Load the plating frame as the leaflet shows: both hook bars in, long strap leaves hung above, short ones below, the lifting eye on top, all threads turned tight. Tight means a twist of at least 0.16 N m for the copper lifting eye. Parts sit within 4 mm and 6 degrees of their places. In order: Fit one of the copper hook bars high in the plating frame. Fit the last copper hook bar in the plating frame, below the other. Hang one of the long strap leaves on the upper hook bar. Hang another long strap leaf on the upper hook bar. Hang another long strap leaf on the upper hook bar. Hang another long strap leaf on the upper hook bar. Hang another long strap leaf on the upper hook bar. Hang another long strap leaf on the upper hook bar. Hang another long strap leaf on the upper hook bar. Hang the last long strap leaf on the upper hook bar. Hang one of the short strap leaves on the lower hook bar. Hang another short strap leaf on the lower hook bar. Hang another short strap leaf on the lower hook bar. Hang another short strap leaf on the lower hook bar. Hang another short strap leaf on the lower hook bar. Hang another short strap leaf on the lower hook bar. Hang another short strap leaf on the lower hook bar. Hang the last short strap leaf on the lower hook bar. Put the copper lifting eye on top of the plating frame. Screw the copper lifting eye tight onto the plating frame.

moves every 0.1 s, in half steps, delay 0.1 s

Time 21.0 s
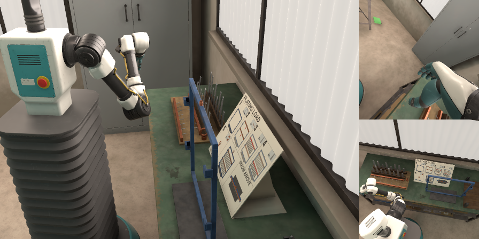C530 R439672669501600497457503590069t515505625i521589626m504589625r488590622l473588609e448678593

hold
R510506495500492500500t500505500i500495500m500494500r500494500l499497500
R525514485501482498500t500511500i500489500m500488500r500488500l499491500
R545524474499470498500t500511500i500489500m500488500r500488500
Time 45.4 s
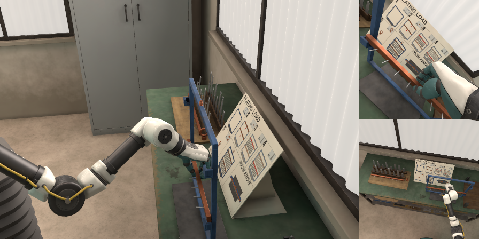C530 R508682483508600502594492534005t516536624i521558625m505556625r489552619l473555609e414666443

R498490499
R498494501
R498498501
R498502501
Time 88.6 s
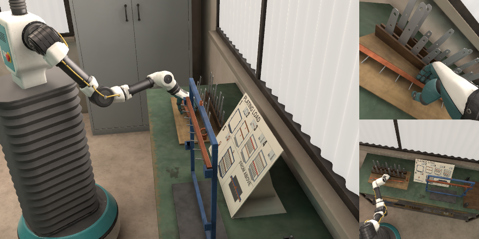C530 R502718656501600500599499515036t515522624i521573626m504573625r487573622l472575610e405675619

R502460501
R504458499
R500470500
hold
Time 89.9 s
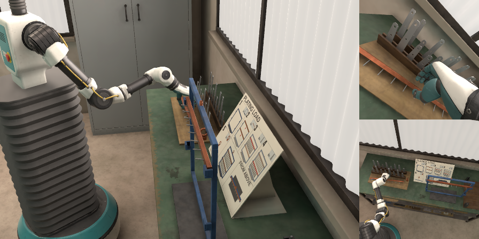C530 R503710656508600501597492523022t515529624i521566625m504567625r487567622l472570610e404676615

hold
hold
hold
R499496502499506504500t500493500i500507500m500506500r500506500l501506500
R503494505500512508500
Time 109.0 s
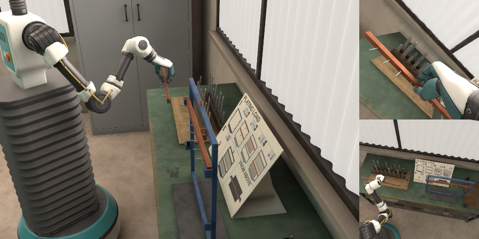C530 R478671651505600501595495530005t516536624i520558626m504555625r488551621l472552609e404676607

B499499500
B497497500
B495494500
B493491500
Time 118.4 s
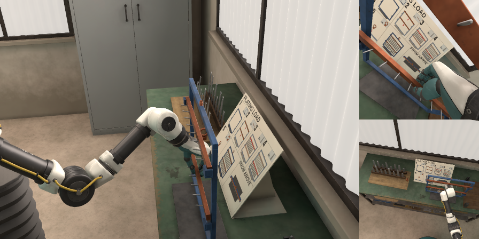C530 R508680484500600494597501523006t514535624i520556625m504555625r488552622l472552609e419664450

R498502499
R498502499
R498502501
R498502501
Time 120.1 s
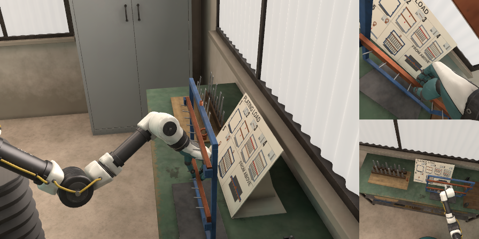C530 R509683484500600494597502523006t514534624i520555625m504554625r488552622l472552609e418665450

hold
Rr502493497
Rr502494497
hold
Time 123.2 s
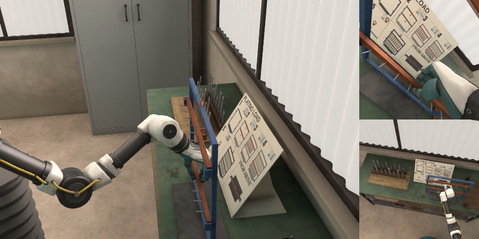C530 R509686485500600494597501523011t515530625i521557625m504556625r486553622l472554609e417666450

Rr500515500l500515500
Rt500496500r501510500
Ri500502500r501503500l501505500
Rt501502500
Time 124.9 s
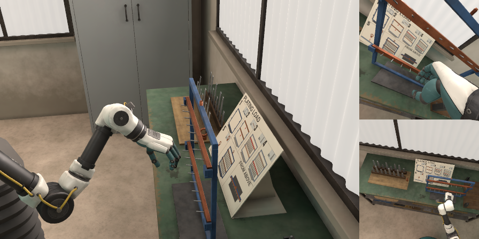C530 R481670481510599505600490500028t515525624i521568625m504568625r487569622l472571609e403677448

hold
R498496499500500500500
R498496501
hold
hold
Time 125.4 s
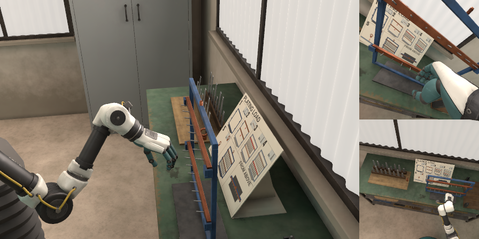C530 R480669481509599505600491499028t515525624i521568625m504568625r487569622l472571609e401678448

hold
hold
R498498501
R499498502
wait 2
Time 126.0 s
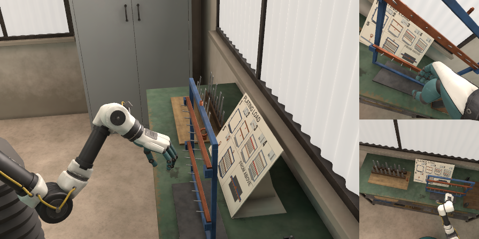C530 R480670481509599505600491499028t515525624i521568625m504568625r487569622l472571609e401678448

hold
R496498501
R496510501e501514496
R496528501e501532496
R498546499e504548495
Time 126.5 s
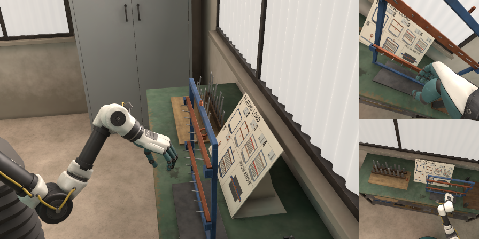C530 R480671482510599505600490499028t515525624i521568625m504568625r487569622l472571609e401678448

R498552499e504554495
R498546499e505554497
R498532501e510548501
R498512501e512528502
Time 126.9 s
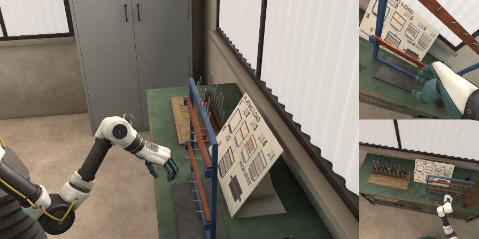C530 R480682481509599505600491499028t515525624i521568625m504568625r487569622l472571609e401688448

hold
hold
hold
hold
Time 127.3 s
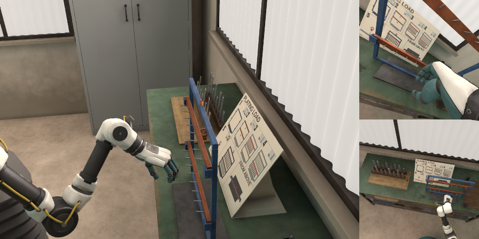C530 R480682482510599505600490499028t515525624i521568625m504568625r487569622l472571609e403692449

hold
Ri500501500
Rt499494502i499509502m501494497r500497499
Rt499481502i497522502m501480481r501483489l502490497
Rt500470500i495531499m502476463r502472470l506474484
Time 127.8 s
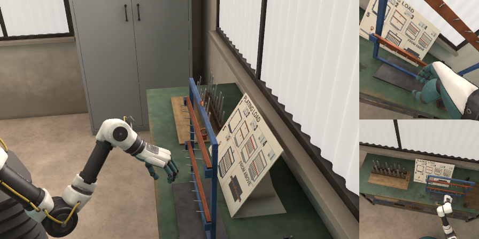C530 R480683482509599505600491499030t515524625i521571626m504567624r487568621l472571609e402692449

Rt501470497i496527496m502485461r502476452l507470466
Rm501496471l503481459
Ri499507498m500500486r501499477l501494471
Ri499502500m500500493l500500485
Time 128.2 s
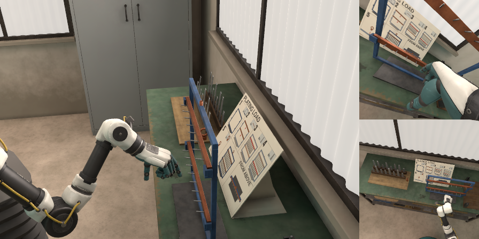C530 R480683482509599505600491499068t515491624i516604624m506544581r490539575l479539576e402692449

Rr500501496
Rt500502501i500497501r500501498l500500497
R497496497502504499500t500517502i500488502
R497494491506510495500t500516501
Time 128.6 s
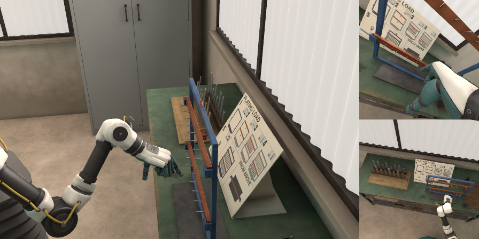C530 R480683482509599505600491499071t515488623i515605624m506544574r490540567l479539561e402692449

R498494485513518491500t500512500i500486500
R498492480518524489500i500489500
R497492476520528489500i500489500
R497492476522530490500t500501498i500487500
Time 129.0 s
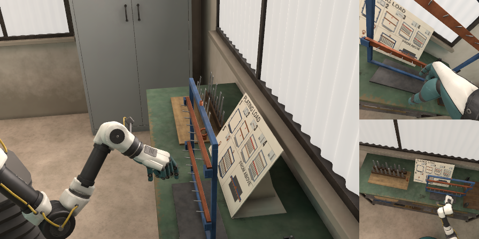C530 R481682479515598511598487488045t515505626i515588625m506544574r490540566l478539560e401693445

R497492476522532488500t500510500i500488500
R497492476522532488500t500512500i500495500
R497492476520530487500t500511500i500497500
R497492476520530487500t500498500i500498500
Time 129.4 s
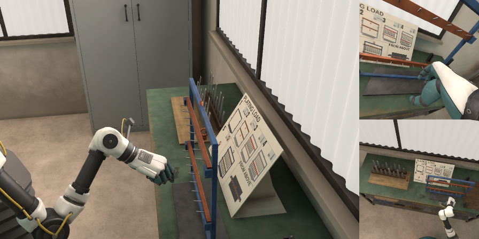C530 R481681475526594522592483465032t515512625i515575625m506544574r490540566l478539560e398695439

R497494476520530487500t500508499i501486498m500500499r500500498l501500498
R497494476522530488500t500504500i500499500m500500501r500499500l501500500
R497492476522530488500i499502500m500500501r500500501
R497492476522532488500t500501500m500500501r500500501
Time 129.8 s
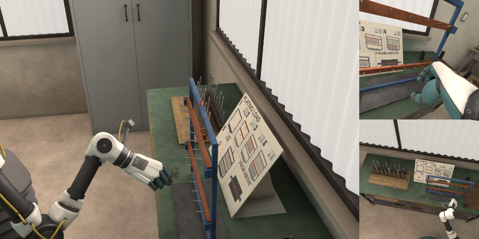C530 R481680470538588529582482445021t515519624i516567625m506544574r490540565l479539559e394696435

R496494478520532487500
R498496479520530487500
R498494479522530488500
R498494479522530490500
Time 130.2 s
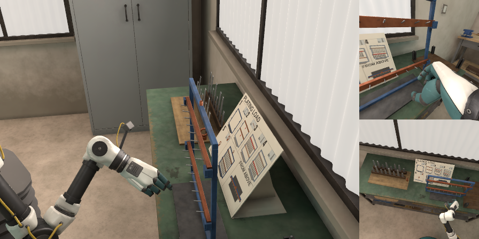C530 R482679466552580532567486427023t515520624i515573625m506544575r490540566l479539560e391697433

R496494478522532490500
R496494480520530487500
R497494482518526489500
R498494487515520492500
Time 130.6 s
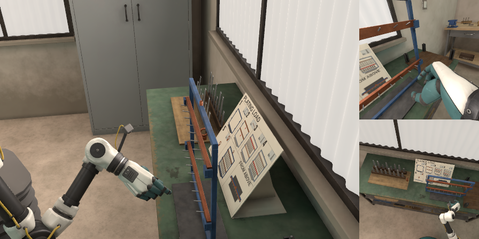C530 R482678462562572531552493415023t515520624i515573625m506544575r490540566l479539560e390698432

R498494491509514497500
hold
hold
hold
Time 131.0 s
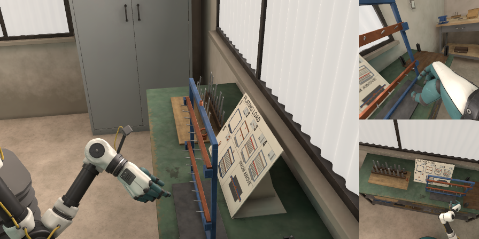C530 R482677459569566529540498408023t515520624i515573625m506544575r490540566l479539560e389698432

hold
B502503499
B505508498
B509513496
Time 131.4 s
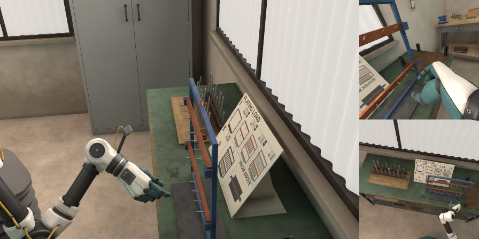C530 R482677459569566529540498408023t515520624i515573625m506544575r490540566l479539560e389698432

B512518494
B516524492
R499498504 B519529491
B522533490
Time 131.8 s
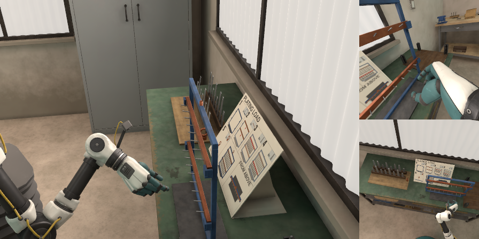C530 R481677467570566528538498408023t515520624i515573625m506544575r490540566l479539560e388698441

B524537489
B527542487
B531545486
B533548485
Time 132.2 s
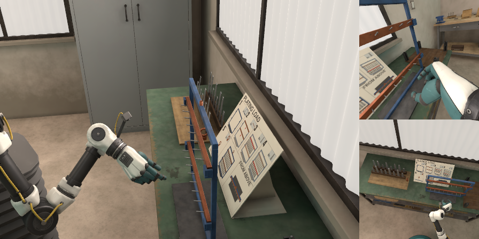C530 R478677481571566525535498406023t515520624i515573625m506544575r490540566l479539560e385698457

B535552483
B537555482
B539558482
B539559482
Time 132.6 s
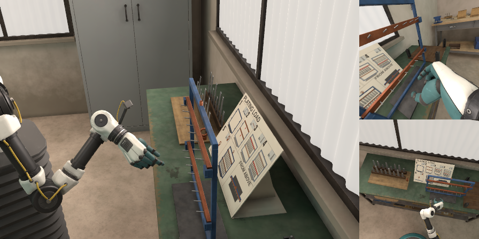C530 R476677500572566522530498405023t515520624i515573625m506544575r490540566l479539560e382698481

B540560481
B542562481
B542562481
B542562480
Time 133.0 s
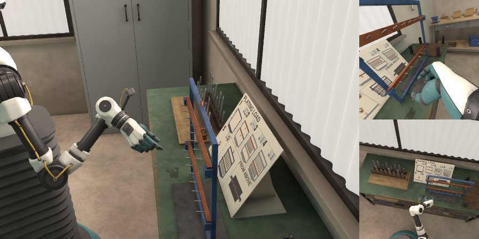C530 R475677520573566518526498403023t515520624i515573625m506544575r490540566l479539560e380698508

B542562480
B542562481
B541560481
B539558482
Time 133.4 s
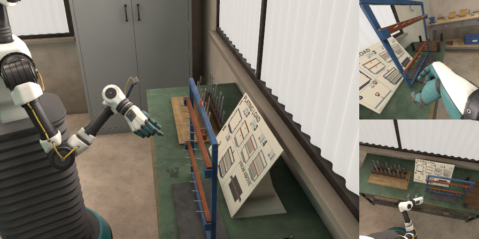C530 R475677547574566513519498402023t515520624i515573625m506544575r490540566l479539560e379698537

B538556482
B536554483
B534551484
B532547485
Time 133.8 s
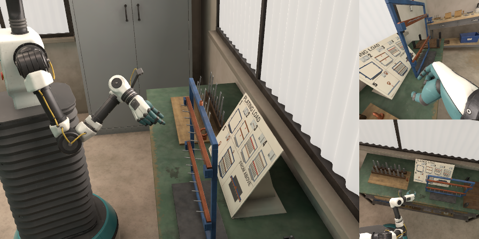C530 R477677567574566509514498401023t515520624i515573625m506544575r490540566l479539560e380698563

B529544486
B526540488
B524535489
B521531490
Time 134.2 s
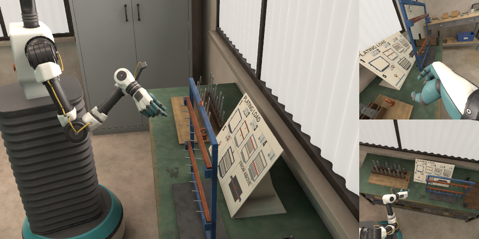C530 R478677583575566506510498401023t515520624i515573625m506544575r490540566l479539560e381698583

B517527492
B514522494
B511517495
B508511496
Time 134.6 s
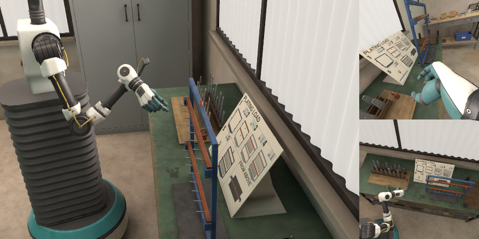C530 R480677593575566505508498400023t515520624i515573625m506544575r490540566l479539560e383698596

B504506498
hold
hold
hold
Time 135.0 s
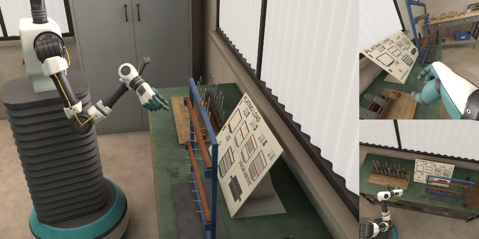C530 R480677594575566504507498400023t515520624i515573625m506544575r490540566l479539560e383698599

hold
hold
R516496517
R534496533
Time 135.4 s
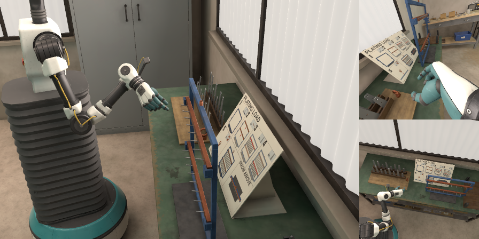C530 R480677595575566504507498400023t515520624i515573625m506544575r490540566l479539560e383698600

R557498555
R572498567
R580498576
R581496577501498498500
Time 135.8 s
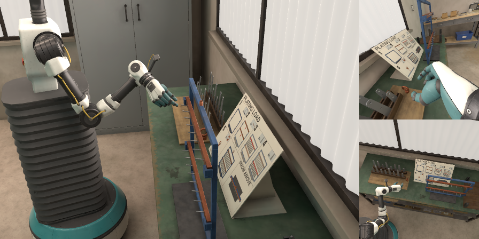C530 R492677605575566504507498400023t515520624i515573625m506544575r490540566l479539560e391697614

R581496577
R579500572
R575518562
R569540548
